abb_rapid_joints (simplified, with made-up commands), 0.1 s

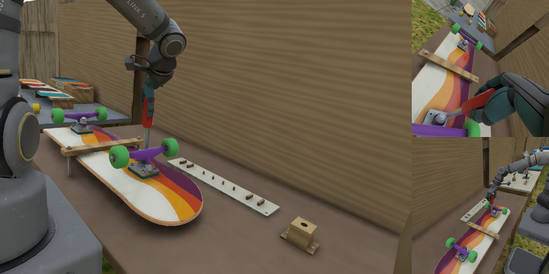R joints -58 -4 -47 116 36 50 -75, 407 155 237, -1 0 -100, 41 91 -1, 22, tips 10 22 104, 17 55 105, 3 58 105. Torso joints 585. Base. Camera 33 -398 377, 72 64 -28, 68 -72 14
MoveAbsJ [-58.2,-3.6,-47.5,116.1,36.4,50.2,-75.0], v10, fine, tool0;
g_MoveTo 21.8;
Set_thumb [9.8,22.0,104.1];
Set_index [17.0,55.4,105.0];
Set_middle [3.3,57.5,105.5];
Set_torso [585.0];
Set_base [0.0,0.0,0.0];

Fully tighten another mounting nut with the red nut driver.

MoveAbsJ [-56.9,-8.9,-42.2,120.2,26.7,40.7,-56.5], v300, fine, tool0;
g_MoveTo 7.1;
Set_thumb [15.8,47.0,95.1];
Set_index [17.0,40.4,100.0];
Set_middle [3.6,46.7,101.9];
Set_base [0.0,0.2,0.0];
